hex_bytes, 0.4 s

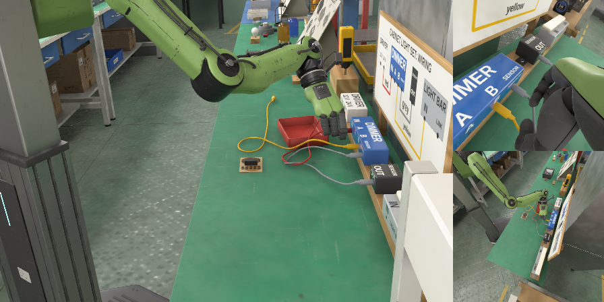R 240 488 1091, 20 98 -1, 13 -3 -99, 11, tips 17 29 107, 18 65 108, 7 44 70, -10 40 63. Base. Camera 553, -3 42 91, 100 6 0

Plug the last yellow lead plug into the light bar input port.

6567417518B88CD36EE4A8008008008008008007F3800810800800810800800800
